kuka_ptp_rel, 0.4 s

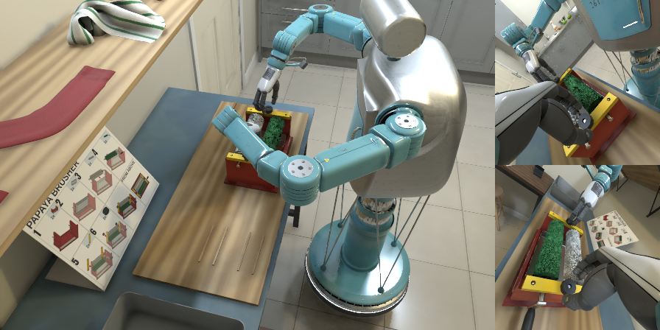R joints 83 57 -75 127 75 -61 18, 429 -138 174, -1 0 -100, 61 79 0, 44, tips 15 17 124, 21 76 125, 4 76 125. L joints 95 37 -87 89 120 -72 -63, 469 107 174, 0 1 -100, 34 94 1, 44, tips 15 -17 124, 21 -77 125, 4 -76 125. Torso joints 301. Base. Camera 366 1063 1086, 8 -70 -71, -100 -10 -2

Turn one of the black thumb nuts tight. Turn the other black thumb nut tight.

R: PTP_REL {A1 -1.24, A2 -2.25, A3 0.76, A4 -8.21, A5 15.26, A6 -0.41, A7 -28.65}
R: GRIP(44.0)
L: PTP_REL {A1 -1.45, A2 2.33, A3 -1.00, A4 3.93, A5 -4.05, A6 6.11, A7 7.52}
L: GRIP(44.3)
